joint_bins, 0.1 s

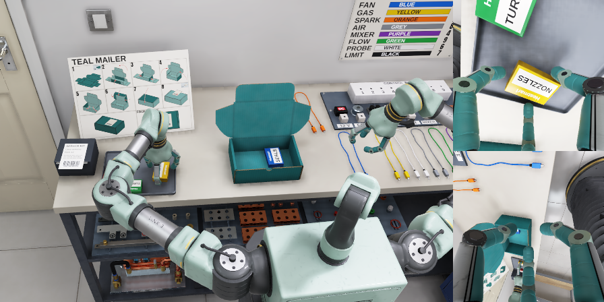R joints 116 60 -84 115 -105 109 54, 444 -251 1050, 25 25 -94, -85 51 -9, 40, tips 0 -28 147, 24 14 147, -24 14 146. L joints 88 53 -84 83 -129 110 44, 559 373 850, 6 -1 -100, 65 76 4, 75, tips 0 45 146, 40 -23 147, -39 -23 146. Torso joints 250. Base. Camera -416 333 1977, 67 -13 -73, -14 -99 4

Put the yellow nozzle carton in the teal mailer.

128 128 128 128 128 128 128 71 128 128 128 128 128 128 128 128 128 128 128 128 128 128 128 128 135 128 128 128 128 128 128 128 128 128 128 128 128 128
